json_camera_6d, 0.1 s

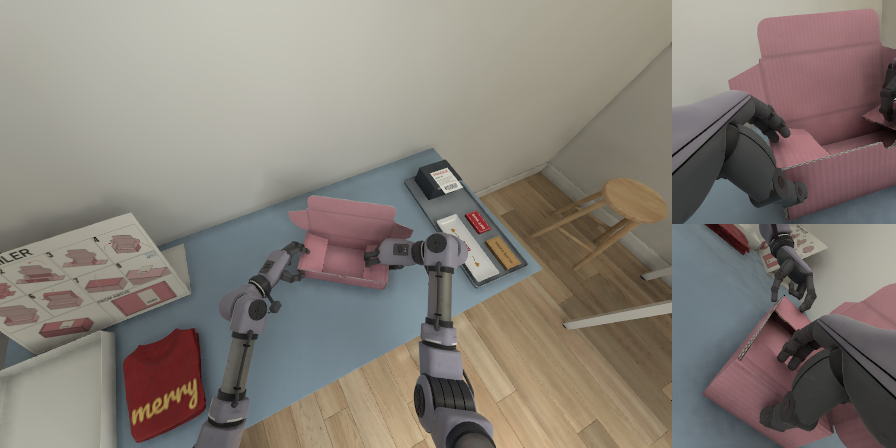R 134 126 775, -24 36 90, -96 -23 -16, 57, tips 15 9 125, 24 82 125, 5 81 125, -11 41 64, -27 38 57. L -101 121 765, 59 12 80, -11 99 -6, 59, tips 15 -10 125, 24 -83 125, 5 -87 126, -11 -40 66, -27 -38 59. Base. Camera 794, 0 -50 -87
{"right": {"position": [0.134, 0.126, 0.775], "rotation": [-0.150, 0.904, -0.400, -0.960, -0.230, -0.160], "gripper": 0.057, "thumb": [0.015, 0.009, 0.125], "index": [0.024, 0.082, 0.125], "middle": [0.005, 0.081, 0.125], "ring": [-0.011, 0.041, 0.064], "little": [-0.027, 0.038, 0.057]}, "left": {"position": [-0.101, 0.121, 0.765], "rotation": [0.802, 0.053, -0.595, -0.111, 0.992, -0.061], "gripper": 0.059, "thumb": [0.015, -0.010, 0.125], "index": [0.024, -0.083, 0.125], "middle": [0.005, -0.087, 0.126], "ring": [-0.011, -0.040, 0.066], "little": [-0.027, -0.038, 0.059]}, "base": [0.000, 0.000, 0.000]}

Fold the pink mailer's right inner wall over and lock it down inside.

{"right": {"position": [0.133, 0.129, 0.776], "rotation": [-0.152, 0.904, -0.399, -0.963, -0.227, -0.148], "gripper": 0.042, "thumb": [0.015, 0.016, 0.124], "index": [0.024, 0.080, 0.125], "middle": [0.005, 0.080, 0.125], "ring": [-0.011, 0.041, 0.062], "little": [-0.027, 0.038, 0.057]}, "left": {"position": [-0.101, 0.137, 0.779], "rotation": [0.805, 0.018, -0.593, -0.120, 0.984, -0.133], "gripper": 0.045, "thumb": [0.015, -0.010, 0.124], "index": [0.023, -0.083, 0.125], "middle": [0.005, -0.065, 0.124], "ring": [-0.011, -0.040, 0.066], "little": [-0.027, -0.038, 0.059]}, "base": [0.000, 0.000, 0.000]}
